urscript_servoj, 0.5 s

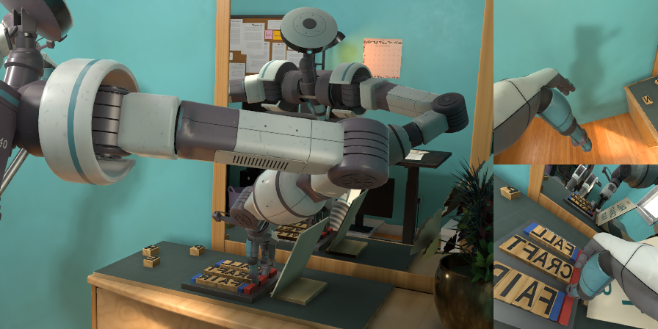R joints 101 76 -107 121 28 -54 84, 608 -397 53, 0 -1 -100, 97 -23 1, 27, tips 21 24 153, 22 87 154, 9 55 79. L joints 98 57 -41 114 65 -99 43, 703 304 485, 0 0 -100, -100 0 0, 119, tips 22 14 152, 30 -130 154, 6 -130 154. Torso joints 448. Camera -969 -748 649, 95 24 -17, 25 -97 3
servoj([1.7636, 1.3345, -1.8648, 2.1075, 0.4806, -0.9456, 1.4714]) # right
rq_move(197) # right
set_thumb([0.021, 0.024, 0.153]) # right
set_index([0.022, 0.087, 0.154]) # right
set_middle([0.009, 0.055, 0.079]) # right
servoj([1.7105, 0.9929, -0.7205, 1.9897, 1.1325, -1.7287, 0.7463]) # left
rq_move(0) # left
set_thumb([0.022, 0.014, 0.152]) # left
set_index([0.030, -0.130, 0.154]) # left
set_middle([0.006, -0.130, 0.154]) # left
set_torso([0.448])

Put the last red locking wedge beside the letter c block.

servoj([1.7739, 1.3444, -1.8546, 2.1205, 0.5000, -0.9563, 1.4545]) # right
rq_move(189) # right
set_thumb([0.021, 0.021, 0.153]) # right
set_index([0.021, 0.090, 0.154]) # right
